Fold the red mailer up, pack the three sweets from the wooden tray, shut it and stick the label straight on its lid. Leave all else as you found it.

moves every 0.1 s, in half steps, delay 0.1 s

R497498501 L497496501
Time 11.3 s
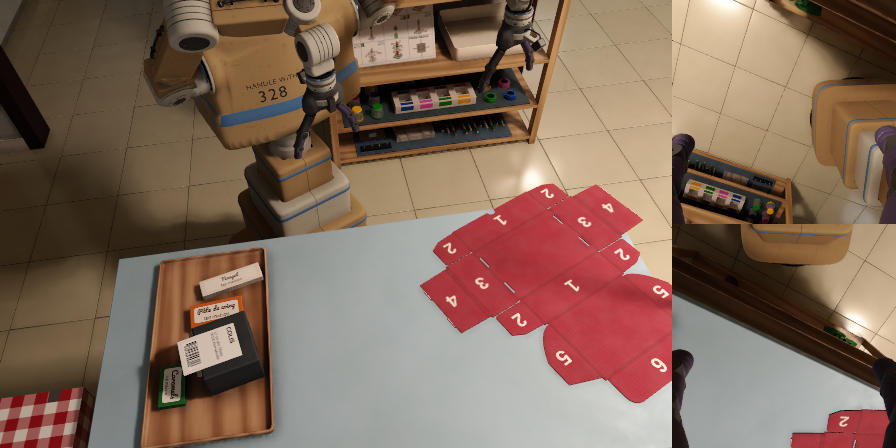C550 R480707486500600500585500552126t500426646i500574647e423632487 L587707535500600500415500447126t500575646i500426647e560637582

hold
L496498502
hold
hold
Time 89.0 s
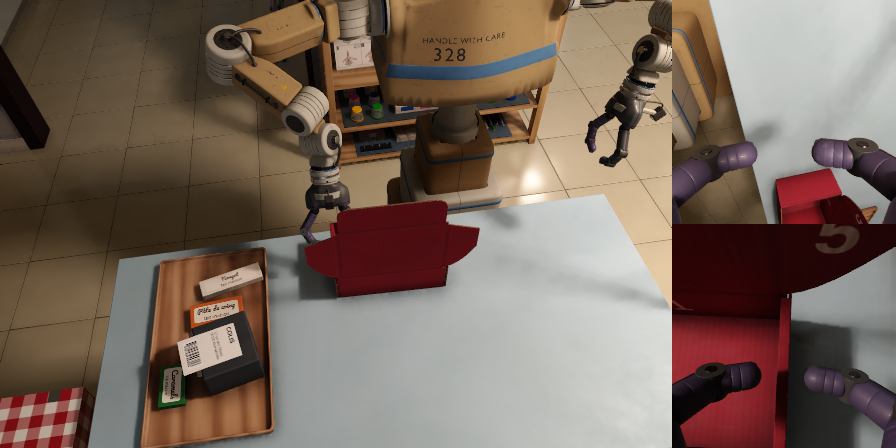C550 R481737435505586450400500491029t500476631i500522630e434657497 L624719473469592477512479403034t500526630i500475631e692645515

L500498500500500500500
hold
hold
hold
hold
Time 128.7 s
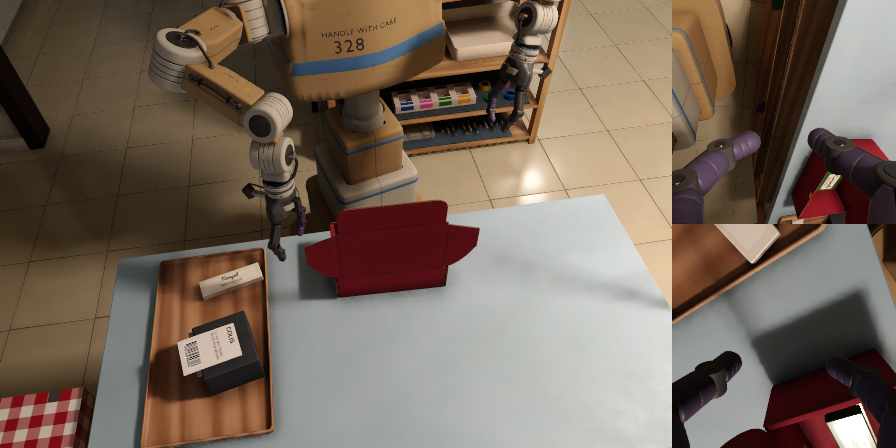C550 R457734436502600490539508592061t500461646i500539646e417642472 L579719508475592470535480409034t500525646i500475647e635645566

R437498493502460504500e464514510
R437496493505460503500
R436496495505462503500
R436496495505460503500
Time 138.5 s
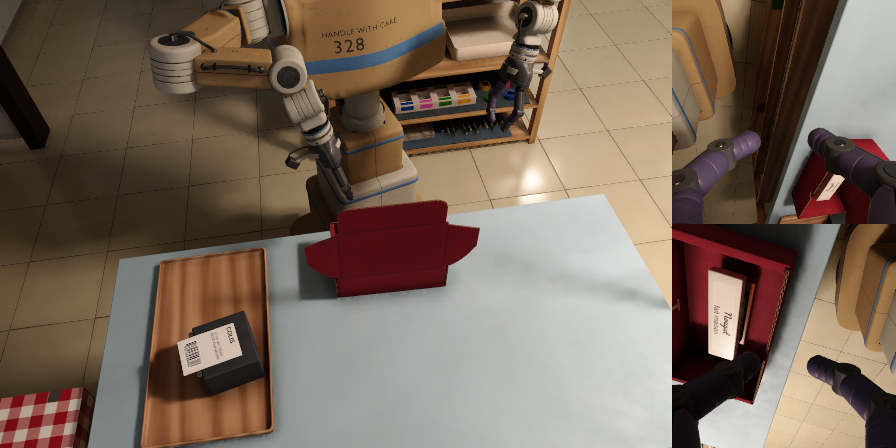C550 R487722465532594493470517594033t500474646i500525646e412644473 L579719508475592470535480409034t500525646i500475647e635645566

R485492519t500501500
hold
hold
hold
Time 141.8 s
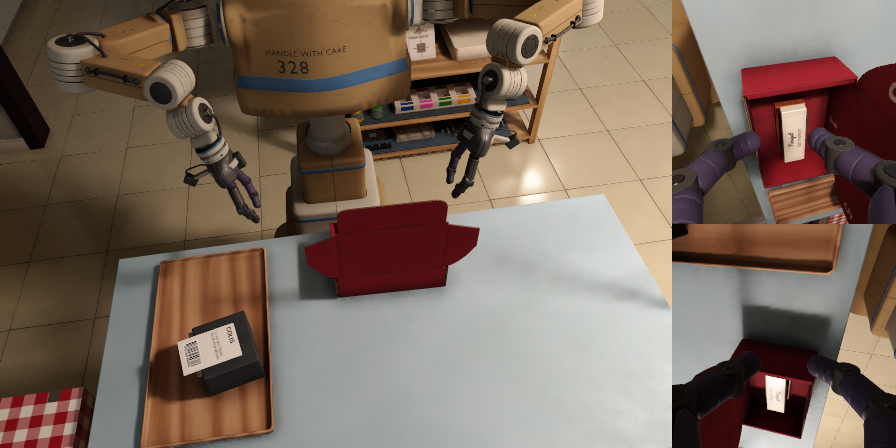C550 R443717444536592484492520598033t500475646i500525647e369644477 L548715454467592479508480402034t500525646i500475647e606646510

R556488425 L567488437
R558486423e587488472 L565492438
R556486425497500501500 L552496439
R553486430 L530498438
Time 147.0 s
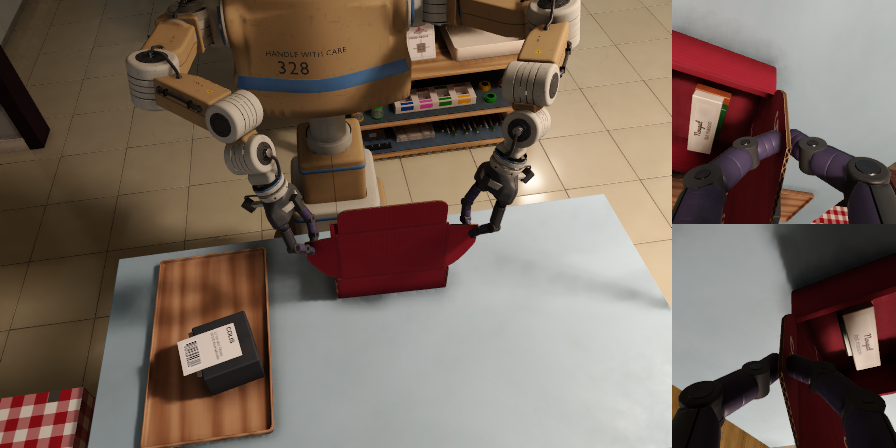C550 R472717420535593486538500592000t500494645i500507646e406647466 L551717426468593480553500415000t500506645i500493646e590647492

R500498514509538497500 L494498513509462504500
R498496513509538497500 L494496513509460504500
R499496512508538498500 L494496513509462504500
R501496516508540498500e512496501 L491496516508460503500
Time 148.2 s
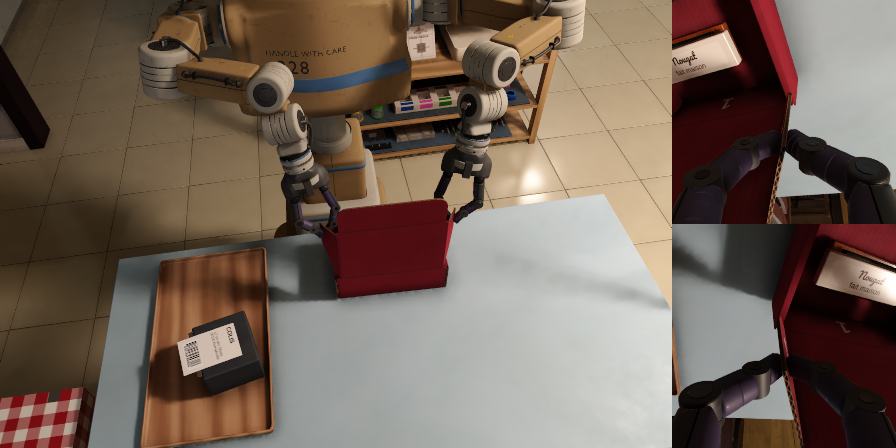C550 R478717430521594472594488531000t500494645i500507646e413643467 L543717435483594469598512485000t500506645i500493646e592646494

R525498513503538492500e540492508 L468496507500462507500
R525498510503538492500t500520488i500469480e539492510 L468498505500462507500
R524498511500536493500e536492510 L468500507499464509500e476486486
R512508525491520492500e511500502 L480508522491480506500e499492502
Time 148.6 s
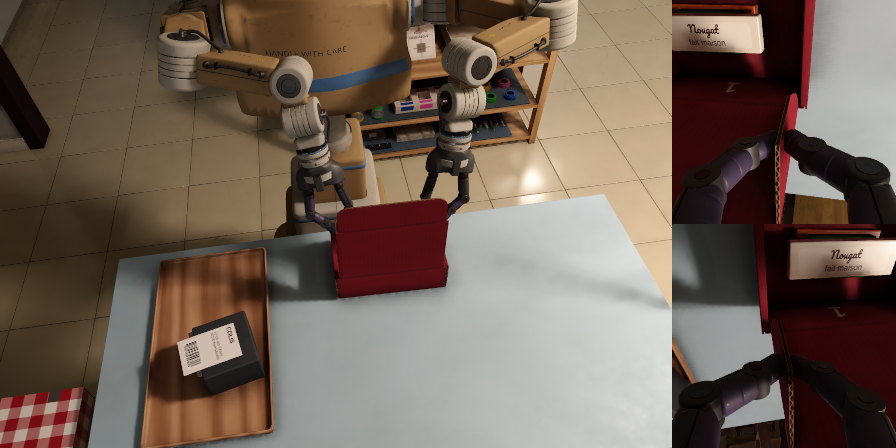C550 R484717432517593468598483503000t500495645i500508646e421640469 L536717436488593465598517513000t500506645i500493646e588644491

R499518540482504490500e485508494 L490516539482496505500
R494526547480498491500 L494526547479502505500
R494532547478496493500 L494532547477504506500
R495538543478496493500 L495538543476506503500
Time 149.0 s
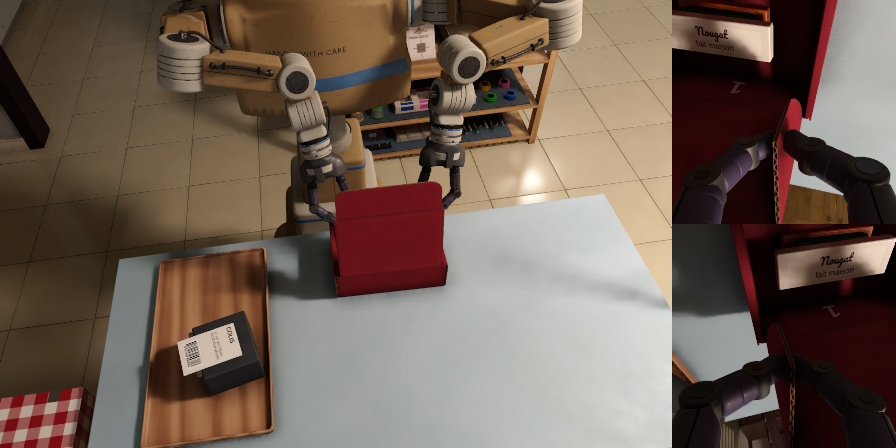C550 R485721439521587456597477501000t500495644i500508646e421641469 L535721443486587453596523515000t500506645i500493646e591645493

R494540537477494494500 L496540538477506501500
R492546533476492496500 L495546535477508501500
R491548530476490496500 L499548530477510501500
R490550525476486500500 L499552526475514497500
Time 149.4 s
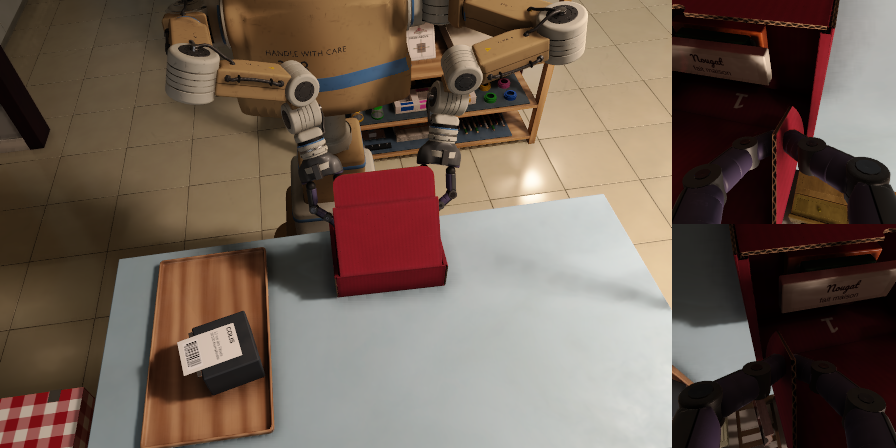C550 R484730446527578443596474509000t500495644i500508646e423647468 L534730450482577439596527506000t500506644i500493646e596655495

R489548519476484503500t500514493i500475486 L501550523477516494500
R492530512484490501500t500505498i500491496 L505532513486510493500
R495508507t500499500i500501500
Rt500497500i500503500
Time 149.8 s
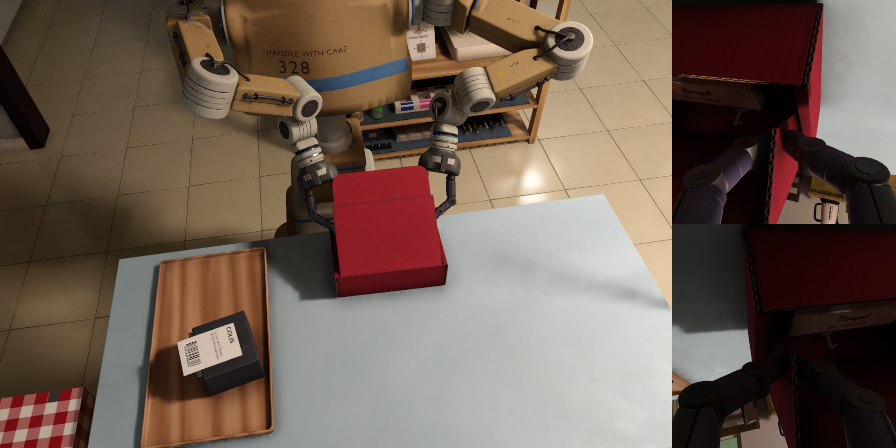C550 R483738449531569435595476521000t500494645i500509646e429655468 L535738454480569431597524496000t500505644i500492646e605672505

Rt500496500i500504500 L497498501
hold
Ri500502500
Rt500500499 Lt500481489i500532479
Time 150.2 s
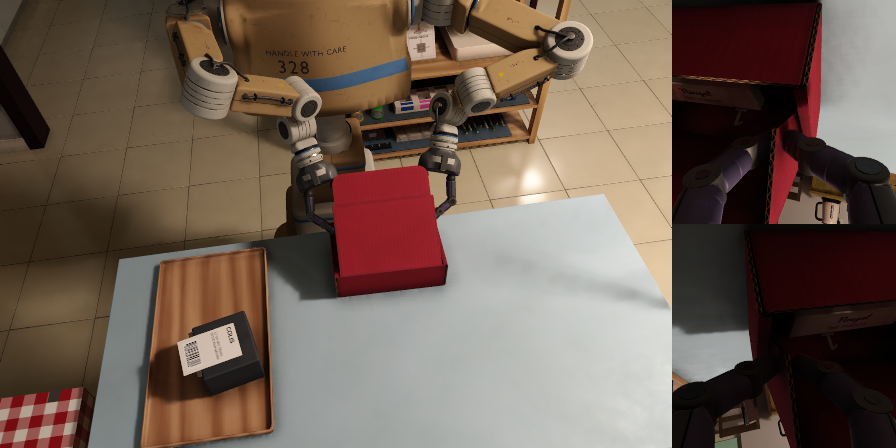C550 R483738449531570436595476521006t500489645i500512647e429655468 L535738454480569431597524495000t500505644i500492646e605672506

hold
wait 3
Rt500502500
hold
R501496503t500502499
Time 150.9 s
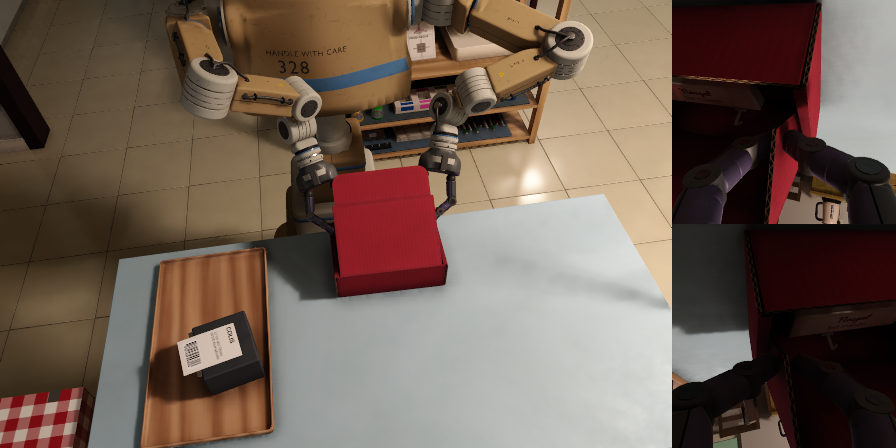C550 R483738449531570436595476521007t500489645i500513646e429655468 L535738454480569431597524495000t500505644i500492646e605672506

hold
hold
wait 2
R497494508t500495500i500506500
R487478537506494495500t500488501i500510500e481480499
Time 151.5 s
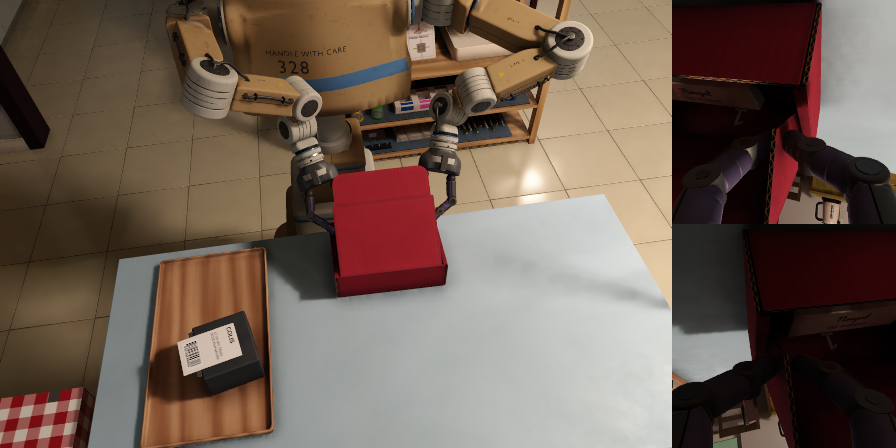C550 R483738449531570436595476521008t500489644i500513646e429655468 L535738454480569431597524495000t500505644i500492646e605672506

R476464563516488487500t500487501e460454495
R474466552521492480500
R478476529523500474500t500498501
R482482512522504471500
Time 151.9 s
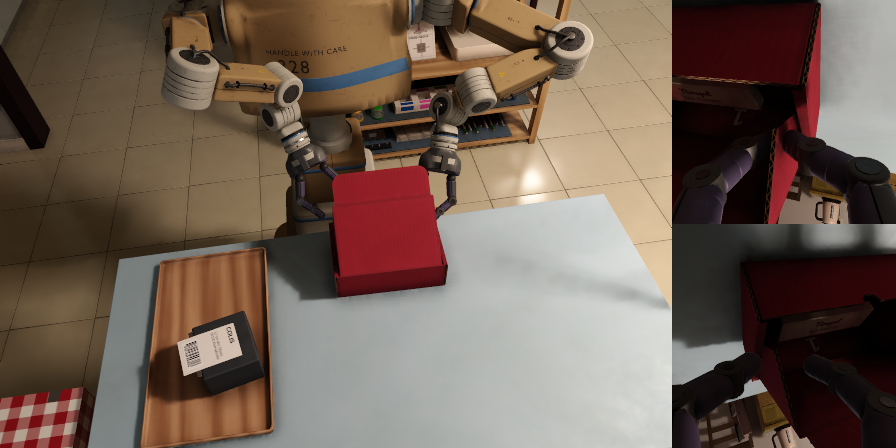C550 R479732459542572445591464522030t500475646i500522646e421649467 L535738454480569431597524495000t500505644i500492646e605672506

R484484506522504471500 Lt500482490i500533478
R485486504523504470500
R485486504523504470500
R485484504523502470500
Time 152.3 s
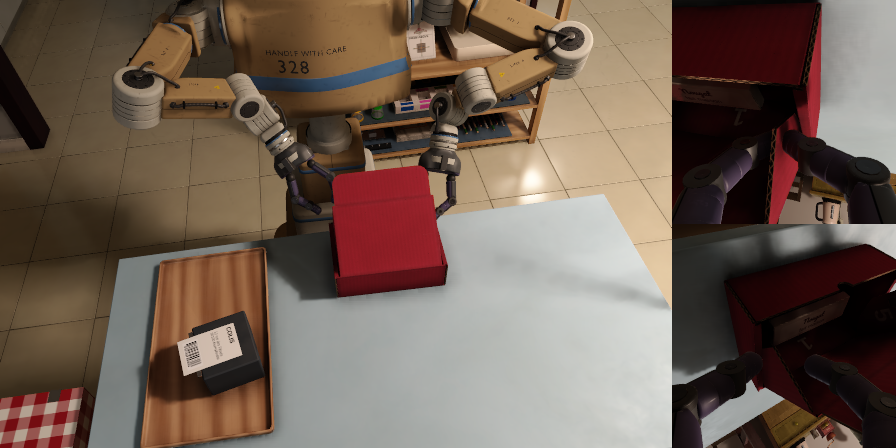C550 R477730460556570455581442510030t500476646i500523647e395656465 L535738454480569431597523495000t500505644i500493646e605672506

R485484504523502470500
R483484503521504469500
R485486504520504470500
R488486504522504471500
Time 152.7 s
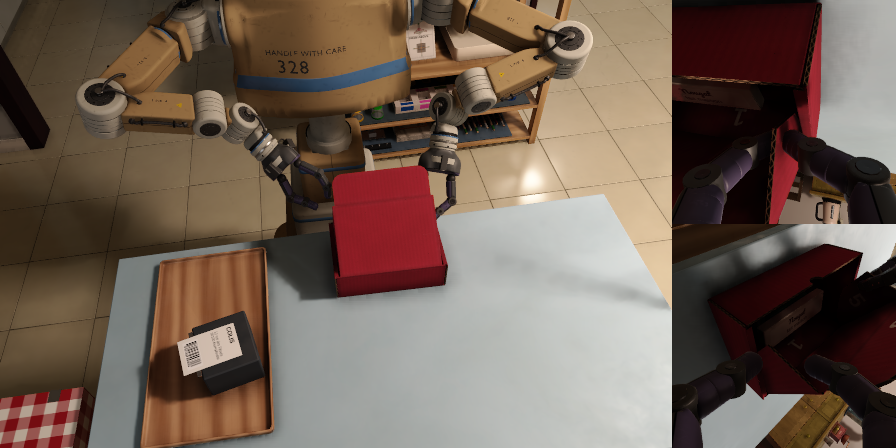C550 R474727461569563465567426497030t500476646i500523647e373667472 L535738454480569431597523495000t500506644i500493646e605672507

R491484503523504470500
R493484503523504470500e455520534
R495482504523504470500
R498480503523504470500
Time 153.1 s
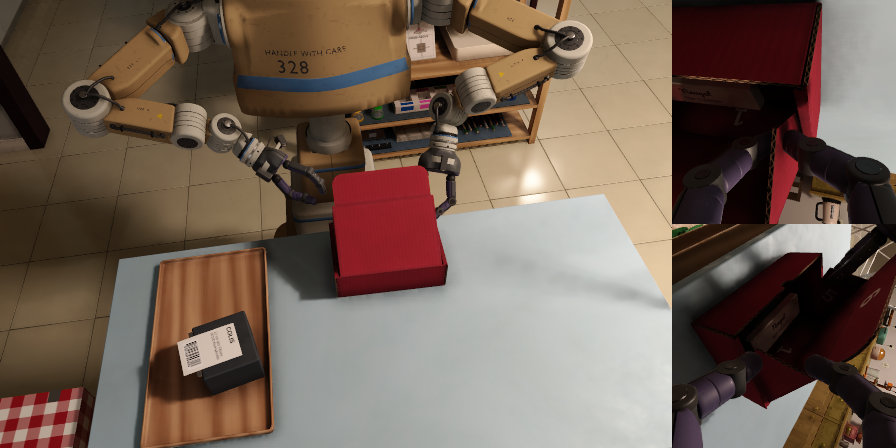C550 R472724461580553472549415482030t500476646i500523647e362673480 L535738454480569431597523495000t500506644i500493646e605672506

R501480503521504469500
R503480502520504470500
R504480501522504471500
R506480502522504471500
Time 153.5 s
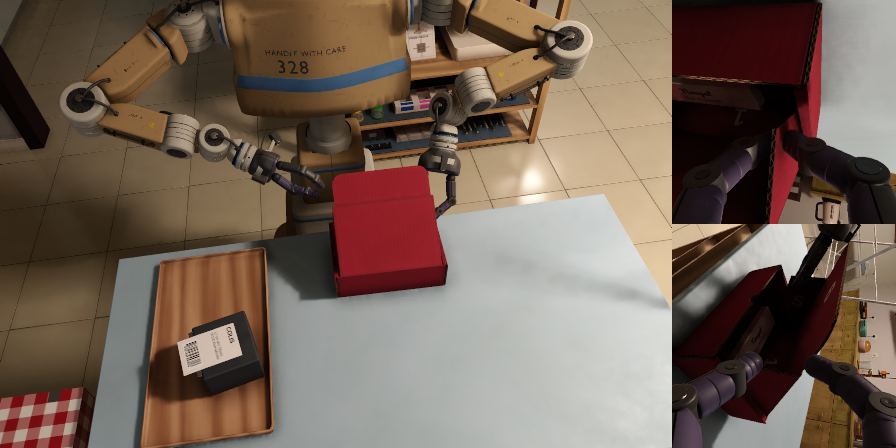C550 R473719461589538477529411466030t500476646i500523647e357677486 L535738454480569431597523495000t500506644i500493646e605672506

R509478501523504470500
R509478501523504470500
R508480503521504473500
R503486502512504482500
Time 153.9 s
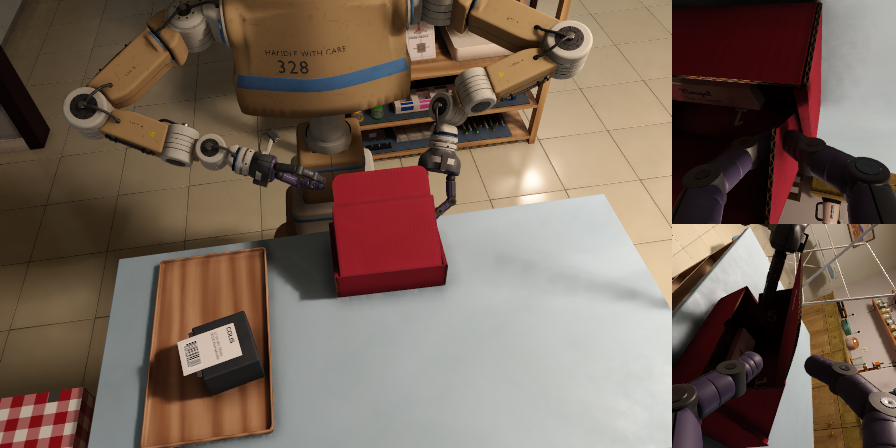C550 R475715461595522479509414450030t500476646i500523647e356682488 L535738453480569431597523495000t500505644i500493646e605672506

hold
hold
R501498503
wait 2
R501498503
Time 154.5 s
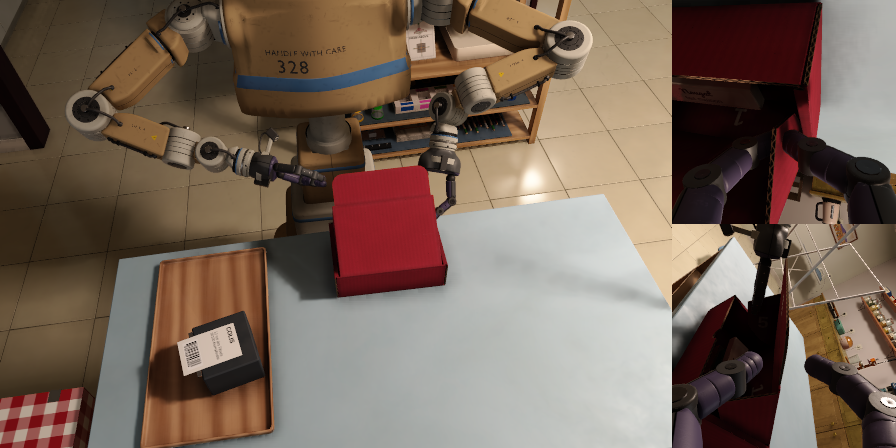C550 R475714461596518479504415447030t500476646i500523647e356684489 L535738453480569431597523495000t500505644i500493646e605672506

R502498504
Lt500482491i500534477
hold
hold
R528498502t500503499i500497499e526502476
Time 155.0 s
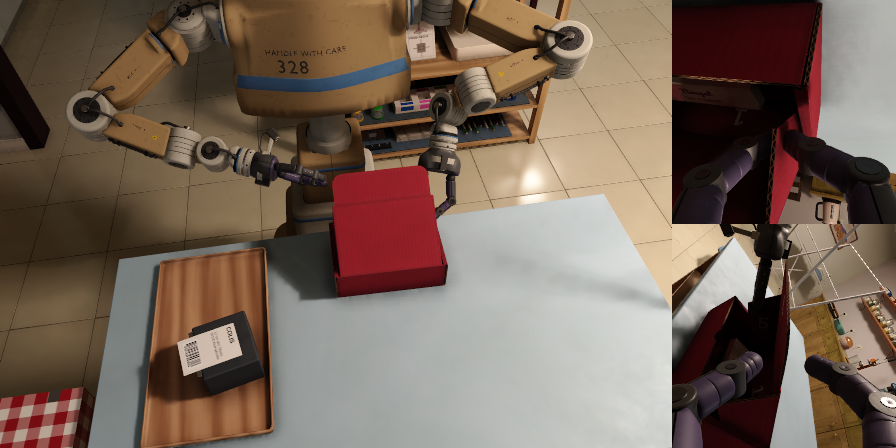C550 R476714462596518479504415447030t500476646i500523647e356684489 L535738454480569431597523495000t500506645i500493646e605672506

R555500504t500511497i500486496
R567500505500498500500t500504499i500495499
R562500506t500510497i500485495
R537498506t500501500i500499500
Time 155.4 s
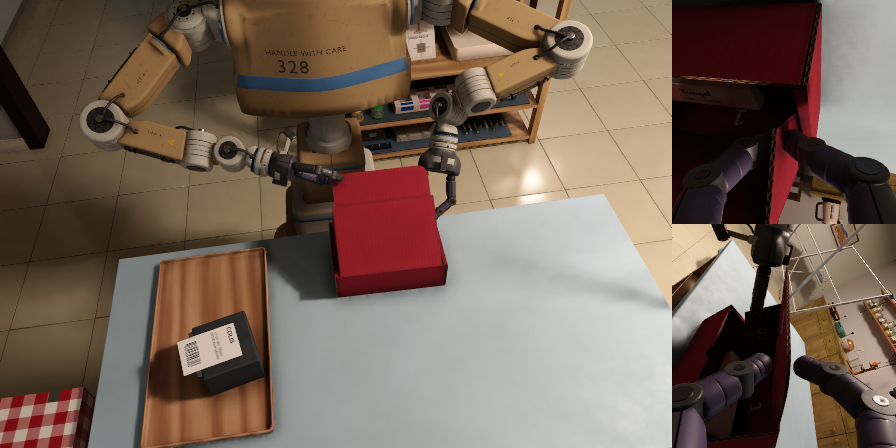C550 R487714462596518480505415447015t500483644i500514644e364687483 L535738454480569431597523495000t500506645i500493646e605672506

R512498503t500508498i500489497
Rt500495502i500509504
Rt500499503i500508504
Rt500500503i500508503
